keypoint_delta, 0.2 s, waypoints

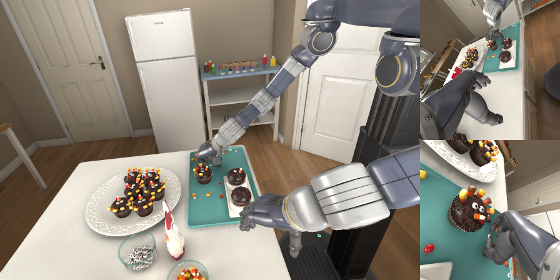R -51 570 744, 12 95 29, -93 0 36, 9, tips 18 30 106, 18 64 108, 6 43 74, -10 40 66, -21 39 60. L 92 428 306, 1 100 1, 62 0 -79, 83, tips 15 2 124, 21 -96 125, 4 -96 126, -13 -96 121, -27 -95 107. Base. Camera 575, -5 52 86, 100 10 0

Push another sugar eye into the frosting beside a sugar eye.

R498505502494500501504500497t500504500i501495500m500500500r500500499l500500500 L500500500t500499500i500499500l500498500 B500500500
